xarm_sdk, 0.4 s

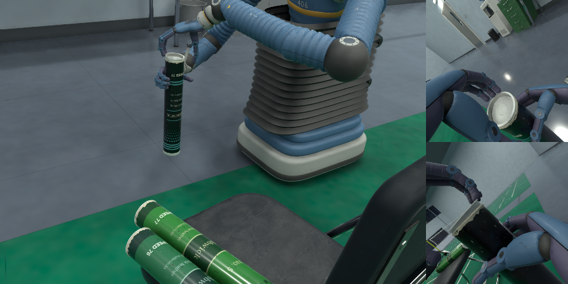R 690 -10 499, 17 99 1, 99 -17 1, 70, tips 14 -2 143, 23 83 143, 5 84 143, -11 87 139. L 682 -23 585, 14 -17 -98, -81 55 -21, 93, tips 15 12 141, 23 -95 142, 6 -97 142, -10 -96 137. Camera 1385 1251 1080, -49 -71 -50, -84 53 7
right.set_servo_cartesian([690.3, -10.0, 498.6, 58.5, -89.2, -158.4])
right.set_gripper_position(514)
right.move_thumb(13.7, -1.8, 143.4)
right.move_index(22.5, 83.5, 142.7)
right.move_middle(5.5, 83.5, 143.2)
right.move_ring(-10.6, 86.6, 138.7)
left.set_servo_cartesian([682.1, -22.8, 584.7, -167.8, -3.8, -125.0])
left.set_gripper_position(681)
left.move_thumb(15.0, 11.9, 141.3)
left.move_index(23.0, -95.4, 142.0)
left.move_middle(5.9, -97.0, 142.2)
left.move_ring(-10.5, -95.6, 137.4)

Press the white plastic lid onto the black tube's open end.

right.set_servo_cartesian([690.7, -10.3, 499.0, 55.6, -89.3, -155.5])
right.set_gripper_position(401)
right.move_thumb(14.9, 18.7, 146.5)
right.move_index(21.3, 67.4, 140.6)
right.move_middle(5.6, 75.7, 141.7)
right.move_ring(-10.2, 82.4, 138.4)
left.set_servo_cartesian([681.1, -22.1, 582.3, -168.0, -3.8, -125.0])
left.set_gripper_position(668)
left.move_thumb(14.9, 12.0, 141.2)
left.move_index(23.8, -95.3, 142.5)
left.move_middle(5.9, -93.1, 141.9)
left.move_ring(-10.5, -95.4, 137.4)
